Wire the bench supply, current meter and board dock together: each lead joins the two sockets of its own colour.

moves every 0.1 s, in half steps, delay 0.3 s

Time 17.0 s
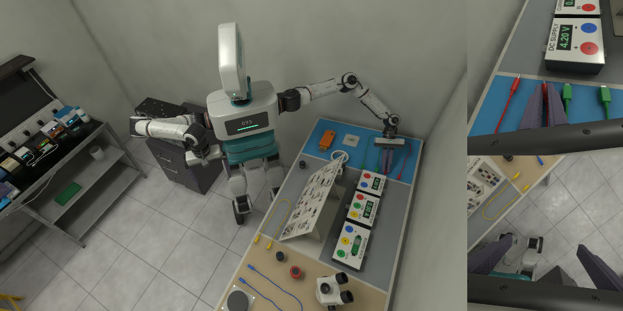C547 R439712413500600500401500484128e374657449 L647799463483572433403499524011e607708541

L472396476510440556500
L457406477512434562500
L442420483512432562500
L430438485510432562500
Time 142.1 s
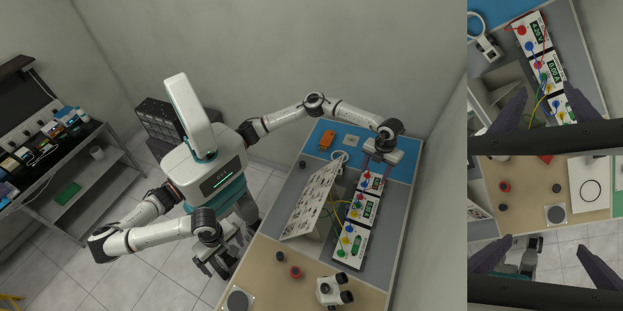C547 R454712330500600500425500434128e380657326 L604738417500600500570500428078e552678471

L500500500
hold
hold
hold
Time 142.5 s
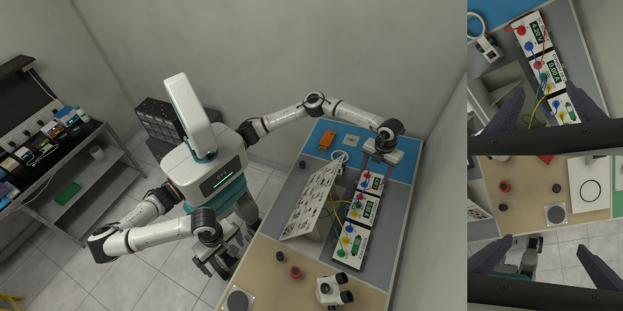C547 R454712330500600500425500434128e380657326 L604738416500600500569500428080e552678471

hold
hold
hold
hold
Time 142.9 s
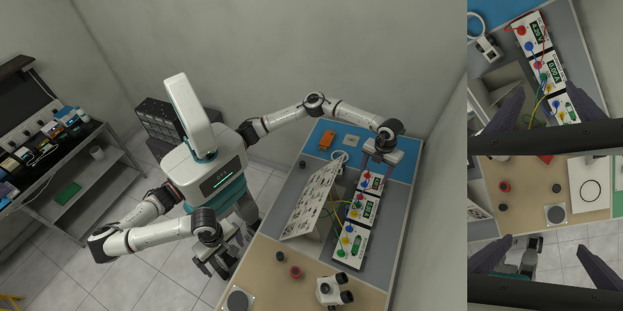C547 R454712330500600500425500434128e380657326 L604738416500600500569500428080e552678471

done
